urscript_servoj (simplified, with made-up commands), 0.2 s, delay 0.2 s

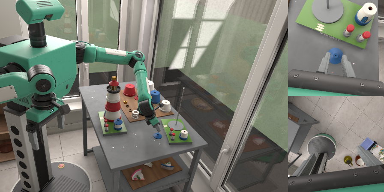R joints 142 73 -120 125 -67 98 -130, 413 -359 426, 0 0 -100, 0 -100 0, 110. L joints 79 46 -108 100 -134 74 111, 630 319 68, 37 33 -87, 67 -75 0, 30. Torso joints 712. Base. Camera 874 -805 945, -27 83 -50, 93 36 11
right: servoj([2.4862, 1.2678, -2.0990, 2.1823, -1.1633, 1.7179, -2.2672])
right: rq_move(0)
left: servoj([1.3704, 0.8010, -1.8895, 1.7401, -2.3444, 1.2841, 1.9362])
left: rq_move(186)
set_torso([0.712])
set_base([0.000, 0.000, 0.0000])

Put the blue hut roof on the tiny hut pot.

left: servoj([1.3373, 0.7752, -1.9102, 1.6723, -2.3653, 1.2294, 1.9406])
set_base([0.000, 0.000, -0.0004])
